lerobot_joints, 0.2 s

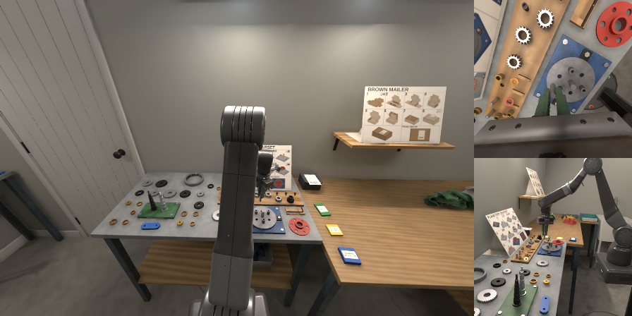R joints 15 39 82 1 59 50, 541 -192 979, 1 1 -100, -91 -42 -1, 11. Torso joints 484. Base. Camera -78 -9 1552, 87 -8 -48, -9 -100 0
{"j1.pos": 14.7, "j2.pos": 38.6, "j3.pos": 82.4, "j4.pos": 0.5, "j5.pos": 58.6, "j6.pos": 50.2, "grip.pos": 10, "t1.pos": 484.2, "forward.pos": 0.0, "left.pos": 0.0, "turn_left.pos": 0.0}

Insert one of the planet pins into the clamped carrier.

{"j1.pos": 16.1, "j2.pos": 40.0, "j3.pos": 85.6, "j4.pos": 0.3, "j5.pos": 54.2, "j6.pos": 48.9, "grip.pos": 0, "t1.pos": 484.1, "forward.pos": 0.0, "left.pos": 0.2, "turn_left.pos": 0.0}
